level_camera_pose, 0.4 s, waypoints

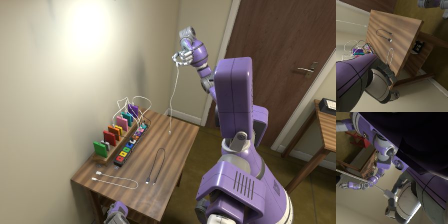R 79 478 888, -69 25 -68, 70 -1 -71, 4, tips 18 33 106, 18 59 108, 7 45 63, -10 43 56. L -163 898 343, -61 79 9, -43 -22 -88, 19, tips 15 -30 125, 24 -64 125, 6 -64 126, -10 -40 66. Base. Camera 1049, 5 66 75, 100 -8 0
R520619472431525432570499429004t500500500i500500500m500500500r500500500 L459724336439579509457478412019t500500500i500500500m500500500r500500500 B500500500

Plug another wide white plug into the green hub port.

R514652453434539436569499428000t501514491i503486491 L459724336439579509457478412020r500500501
